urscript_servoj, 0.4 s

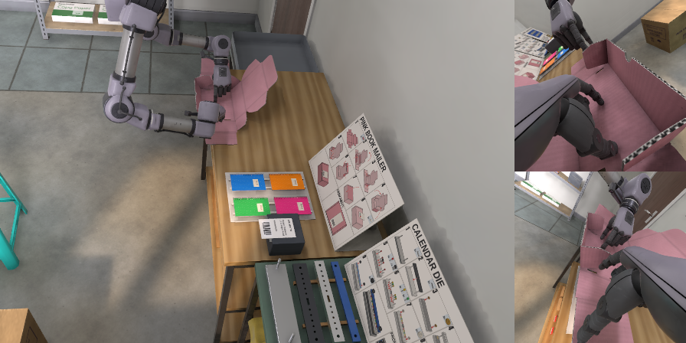R joints -24 21 98 -113 63 95, 267 -170 845, 4 13 -99, 33 93 13, 72, tips 15 -13 123, 26 105 124, 5 43 74, -11 40 66, -27 38 60. L joints -6 -3 87 -146 84 84, 321 51 818, -1 1 -100, 2 100 1, 45, tips 15 -6 124, 24 -87 126, 5 -44 74, -11 -40 66, -27 -38 60. Torso joints 579. Base. Camera 60 -1477 2039, 22 64 -73, 97 -17 14
servoj([-0.4106, 0.3667, 1.7081, -1.9756, 1.1010, 1.6513]) # right
rq_move(64) # right
set_thumb([0.015, -0.013, 0.123]) # right
set_index([0.026, 0.105, 0.124]) # right
set_middle([0.005, 0.043, 0.074]) # right
set_ring([-0.011, 0.040, 0.066]) # right
set_little([-0.027, 0.038, 0.060]) # right
servoj([-0.1056, -0.0544, 1.5152, -2.5567, 1.4579, 1.4659]) # left
rq_move(137) # left
set_thumb([0.015, -0.006, 0.124]) # left
set_index([0.024, -0.087, 0.126]) # left
set_middle([0.005, -0.044, 0.074]) # left
set_ring([-0.011, -0.040, 0.066]) # left
set_little([-0.027, -0.038, 0.060]) # left
set_torso([0.579])
set_base([0.000, 0.000, 0.0000])

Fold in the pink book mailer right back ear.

servoj([-0.2576, 0.5113, 1.5247, -1.8041, 1.1251, 1.8885]) # right
rq_move(62) # right
set_ring([-0.011, 0.040, 0.065]) # right
set_little([-0.027, 0.037, 0.060]) # right
servoj([-0.1123, -0.0654, 1.5109, -2.5997, 1.4333, 1.4680]) # left
rq_move(130) # left
set_index([0.025, -0.092, 0.125]) # left
set_ring([-0.011, -0.040, 0.067]) # left
set_torso([0.578])
set_base([0.000, 0.000, -0.0001])
